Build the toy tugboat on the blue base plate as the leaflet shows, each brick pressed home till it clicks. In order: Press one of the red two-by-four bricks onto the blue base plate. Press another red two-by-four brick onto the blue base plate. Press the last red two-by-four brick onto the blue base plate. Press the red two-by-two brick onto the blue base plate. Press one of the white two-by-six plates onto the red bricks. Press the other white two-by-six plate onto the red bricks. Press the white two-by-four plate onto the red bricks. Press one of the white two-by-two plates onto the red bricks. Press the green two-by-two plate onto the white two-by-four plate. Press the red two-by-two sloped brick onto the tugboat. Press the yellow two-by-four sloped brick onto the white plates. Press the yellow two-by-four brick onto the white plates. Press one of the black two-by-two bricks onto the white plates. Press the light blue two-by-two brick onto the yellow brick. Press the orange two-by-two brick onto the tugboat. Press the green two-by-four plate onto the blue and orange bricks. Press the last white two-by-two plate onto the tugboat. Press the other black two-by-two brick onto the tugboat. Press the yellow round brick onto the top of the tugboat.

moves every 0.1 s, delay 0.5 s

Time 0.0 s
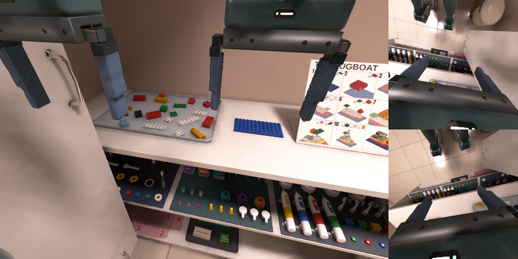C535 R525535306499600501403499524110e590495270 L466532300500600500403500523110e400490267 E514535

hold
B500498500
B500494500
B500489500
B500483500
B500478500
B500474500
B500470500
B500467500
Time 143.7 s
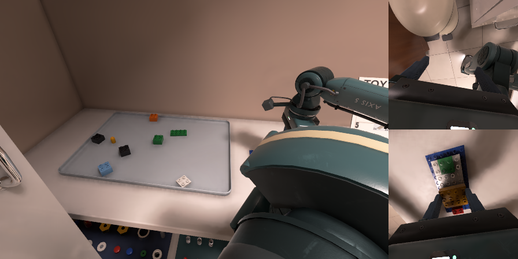C535 R572598352499600502515498599056e612545288 L437677191492599491552512584110e489603141 E450536

R502515500e500506500
R502515499
hold
R502516500
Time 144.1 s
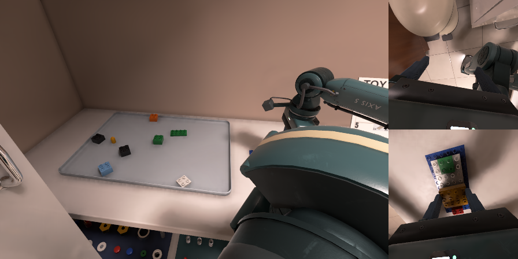C535 R572598352499600502515498599056e613545288 L437678192492599491552512584110e489603141 E450536

hold
hold
R501508500
R500501500500500500510
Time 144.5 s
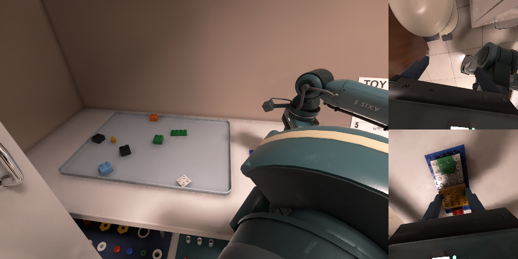C535 R572598353499600502515498599056e613546288 L437678192492599491552512584110e490603142 E450536

R499500500500500500506
R499499500
R499491500
R497484501
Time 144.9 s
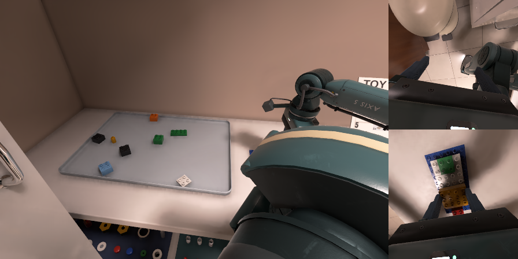C535 R572598353499600502515498599056e613546289 L437678192492599491552512584110e490603142 E450536

R481485502500498500500
R463491504500496500500e494500528
R452495505499494500500e490502539
R449497505500493500468e487499541
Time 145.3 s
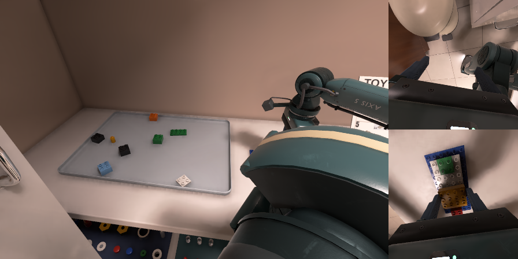C535 R572598352499600502515499599062e612545288 L437677191492599491552512584110e489603141 E450536

R448499505500492500500e483500544
R449500504500492500500
R449500505500492500500
R449501505500493500500
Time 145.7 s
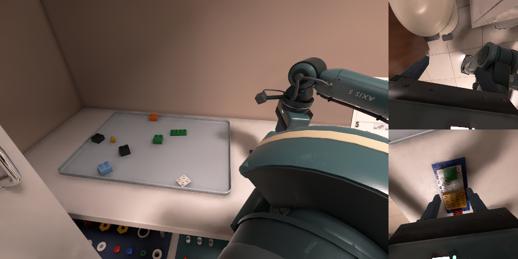C535 R563592353499600502512499599062e611544294 L437677191492599491552512584110e489603141 E450536

R448501505500493500500
R448500505500492500500
R448500506500492500500
R449501506500493500500
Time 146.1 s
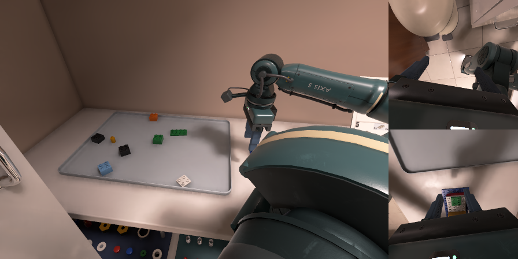C535 R541591355499600501501499600045e604544313 L437677191492599491552512584110e489603141 E450536

R449501505500493501500
R448500505500492501500
R448500505500492500500e452502524
R448500505500492500500e451499520
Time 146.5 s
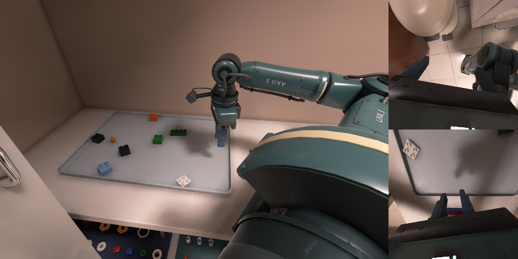C535 R518591357500600501490499599030e589545332 L437677191492599491552512584110e489603141 E450536

R449500505500492500500
R449501505500493500500
R448503505501493501500
R448504505501492501500
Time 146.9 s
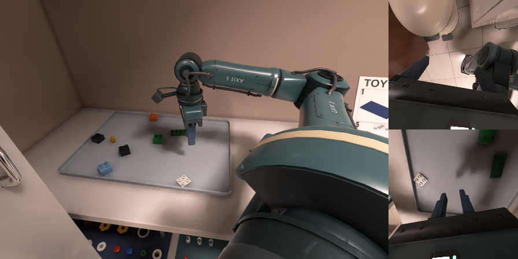C535 R496592359499600500479500598030e570547345 L437677191492599491552512584110e489603141 E450536

R449507505500492500500
R451510505500493500500
R458515505500494501500
R467517504501494501500
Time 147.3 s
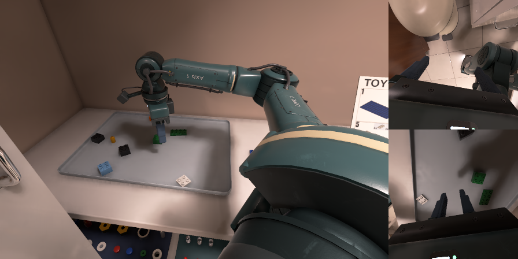C535 R474592361500600499467501595030e547547352 L437677191492599491552512584110e489603141 E450536

R482512502
hold
hold
R501500501
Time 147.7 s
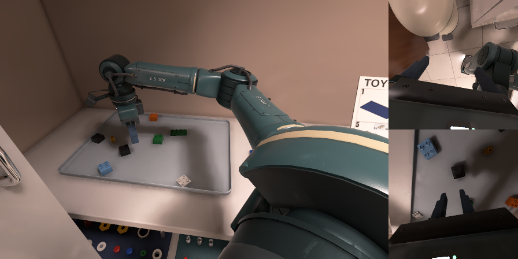C535 R451594363501600500457501590030e525548352 L437677191492599491552512584110e489603141 E450536

hold
hold
R501506500
R501512500500501500500
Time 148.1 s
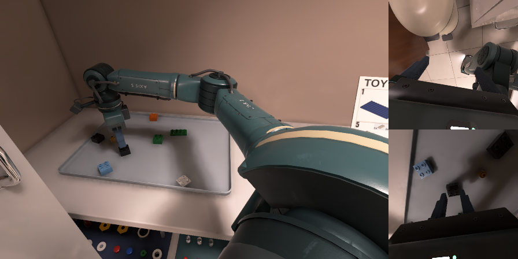C535 R442599363500600500452500588030e516550350 L437677191492599491552512584110e489603141 E450536

R500513500
R500510500
R500507499
R500504500
